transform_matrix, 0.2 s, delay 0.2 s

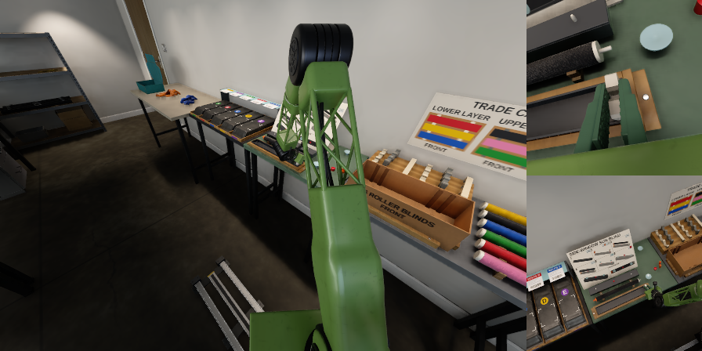R 903 -71 952, 54 -54 -64, -74 -66 -8, 13. Base. Camera 25 191 1558, 77 -3 -63, -4 -100 0
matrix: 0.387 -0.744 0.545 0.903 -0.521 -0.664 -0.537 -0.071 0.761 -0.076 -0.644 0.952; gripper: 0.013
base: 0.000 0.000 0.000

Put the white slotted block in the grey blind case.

matrix: 0.424 -0.746 0.513 0.905 -0.486 -0.666 -0.567 -0.070 0.764 -0.009 -0.645 0.943; gripper: 0.010
